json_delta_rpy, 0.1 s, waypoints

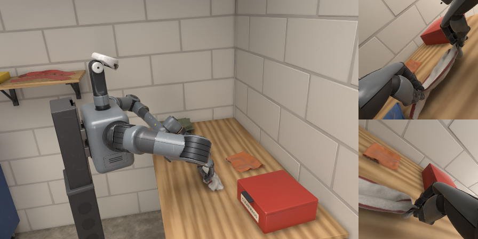R 452 -187 78, 5 -3 -100, 84 -54 6, 0, tips 15 40 123, 24 53 125, 6 45 123, -13 48 120. L 500 11 90, 10 -8 -99, -82 56 -13, 0, tips 16 -34 124, 24 -49 125, 6 -48 125, -13 -48 121. Base. Camera -120 -1192 844, 38 85 -37, 90 -43 -6

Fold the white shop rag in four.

{"right": {"position": {"x": 17.9, "y": -7.5, "z": 26.9}, "rotation": {"roll": 0.1, "pitch": 0.0, "yaw": 5.3}, "thumb": {"thumb_x": 7.5, "thumb_y": 37.7, "thumb_z": -21.8}, "index": {"index_x": -2.1, "index_y": -24.6, "index_z": -13.1}, "middle": {"middle_x": 0.0, "middle_y": -9.1, "middle_z": -5.9}, "ring": {"ring_x": 0.4, "ring_y": 0.7, "ring_z": -0.1}}, "left": {"position": {"x": 12.9, "y": -1.2, "z": 19.5}, "rotation": {"roll": 1.0, "pitch": 0.9, "yaw": 4.2}, "thumb": {"thumb_x": 7.3, "thumb_y": -43.3, "thumb_z": -23.5}, "index": {"index_x": -2.0, "index_y": 24.4, "index_z": -13.1}, "middle": {"middle_x": 0.0, "middle_y": 12.6, "middle_z": -7.5}, "ring": {"ring_x": 0.4, "ring_y": 0.0, "ring_z": 0.0}}}
